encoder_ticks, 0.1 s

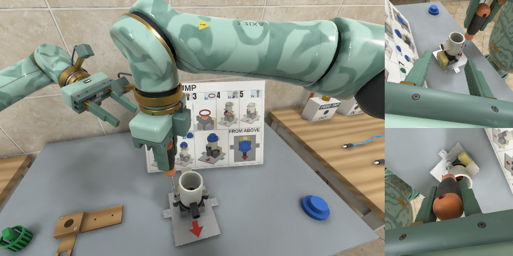R joints 121 -3 -86 89 -109 114 -26, 405 90 235, 0 0 -100, 99 -16 0, 33. L joints 93 58 -69 84 -69 106 -108, 503 224 262, -23 -85 -46, -97 26 0, 54. Torso joints 241. Base. Head 8 39. Camera 193 11 487, 77 10 -63, 13 -99 0
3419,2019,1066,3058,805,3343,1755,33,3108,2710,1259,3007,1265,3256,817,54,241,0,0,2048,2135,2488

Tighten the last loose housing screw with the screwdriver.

3440,2021,1046,3063,844,3311,1453,23,3108,2711,1259,3008,1265,3256,818,54,241,0,0,2048,2135,2488
